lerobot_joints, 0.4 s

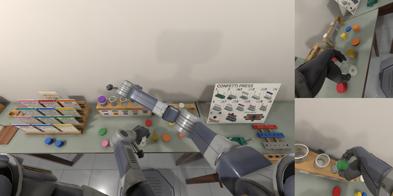R joints -16 53 -52 57 5 -81 70, 575 89 995, 0 0 -100, 98 -19 0, 31, tips 14 23 124, 24 68 125, 6 69 125, -10 43 56, -22 42 51. L joints -101 50 130 102 2 -63 -88, 343 29 875, 0 0 -100, -71 70 0, 45, tips 15 -16 125, 24 -77 126, 7 -75 126, -10 -40 66, -21 -39 59. Torso joints 734. Base. Head 0 52. Camera 109 0 1588, 61 0 -79, 0 -100 0
{"right_j1.pos": -15.9, "right_j2.pos": 53.1, "right_j3.pos": -52.3, "right_j4.pos": 56.6, "right_j5.pos": 4.7, "right_j6.pos": -80.9, "right_j7.pos": 69.6, "right_grip.pos": 32, "right_thumb_x.pos": 14.3, "right_thumb_y.pos": 23.1, "right_thumb_z.pos": 124.3, "right_index_x.pos": 24.4, "right_index_y.pos": 68.4, "right_index_z.pos": 124.7, "right_middle_x.pos": 6.2, "right_middle_y.pos": 69.5, "right_middle_z.pos": 125.4, "right_ring_x.pos": -10.0, "right_ring_y.pos": 43.3, "right_ring_z.pos": 55.8, "right_little_x.pos": -21.9, "right_little_y.pos": 41.9, "right_little_z.pos": 50.9, "left_j1.pos": -100.6, "left_j2.pos": 50.0, "left_j3.pos": 130.5, "left_j4.pos": 102.5, "left_j5.pos": 1.6, "left_j6.pos": -63.2, "left_j7.pos": -88.2, "left_grip.pos": 47, "left_thumb_x.pos": 15.3, "left_thumb_y.pos": -15.5, "left_thumb_z.pos": 124.6, "left_index_x.pos": 23.9, "left_index_y.pos": -76.8, "left_index_z.pos": 125.7, "left_middle_x.pos": 6.5, "left_middle_y.pos": -75.0, "left_middle_z.pos": 125.7, "left_ring_x.pos": -9.8, "left_ring_y.pos": -40.4, "left_ring_z.pos": 66.0, "left_little_x.pos": -21.4, "left_little_y.pos": -39.2, "left_little_z.pos": 59.5, "t1.pos": 733.9, "forward.pos": 0.0, "left.pos": 0.0, "turn_left.pos": 0.0, "pan.pos": 0.1, "tilt.pos": 52.0}

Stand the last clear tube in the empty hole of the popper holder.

{"right_j1.pos": -16.0, "right_j2.pos": 53.0, "right_j3.pos": -52.4, "right_j4.pos": 56.5, "right_j5.pos": 4.6, "right_j6.pos": -80.7, "right_j7.pos": 69.7, "right_grip.pos": 17, "right_thumb_x.pos": 15.0, "right_thumb_y.pos": 37.2, "right_thumb_z.pos": 121.3, "right_index_x.pos": 23.1, "right_index_y.pos": 63.6, "right_index_z.pos": 124.2, "right_middle_x.pos": 6.0, "right_middle_y.pos": 62.2, "right_middle_z.pos": 123.1, "right_ring_x.pos": -10.4, "right_ring_y.pos": 42.8, "right_ring_z.pos": 55.8, "right_little_x.pos": -21.5, "right_little_y.pos": 41.8, "right_little_z.pos": 51.1, "left_j1.pos": -100.6, "left_j2.pos": 50.0, "left_j3.pos": 130.4, "left_j4.pos": 102.5, "left_j5.pos": 1.5, "left_j6.pos": -63.2, "left_j7.pos": -88.2, "left_grip.pos": 39, "left_thumb_x.pos": 14.3, "left_thumb_y.pos": -16.8, "left_thumb_z.pos": 124.6, "left_index_x.pos": 23.9, "left_index_y.pos": -66.6, "left_index_z.pos": 125.7, "left_middle_x.pos": 6.5, "left_middle_y.pos": -71.1, "left_middle_z.pos": 126.0, "left_ring_x.pos": -9.8, "left_ring_y.pos": -40.5, "left_ring_z.pos": 66.1, "left_little_x.pos": -21.0, "left_little_y.pos": -38.9, "left_little_z.pos": 59.4, "t1.pos": 733.8, "forward.pos": 0.0, "left.pos": 0.0, "turn_left.pos": 0.0, "pan.pos": 0.0, "tilt.pos": 51.9}
